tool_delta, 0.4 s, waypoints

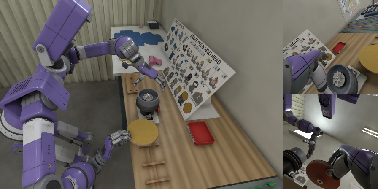R -47 631 446, 91 -9 40, -11 -99 4, 14, tips 16 32 123, 22 61 124, 4 61 124, -12 60 122. L 50 515 659, 0 100 0, -98 0 18, 96, tips 15 27 114, 21 -121 115, 4 -121 116, -13 -122 112. Base. Camera 703, 2 65 76, 100 -3 0

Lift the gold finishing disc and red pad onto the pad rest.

R503454495499496499486t499528489i499483494m500492496r500496499 L501500519500500500500t500500500i500500500m500499501r500499500 B500500500
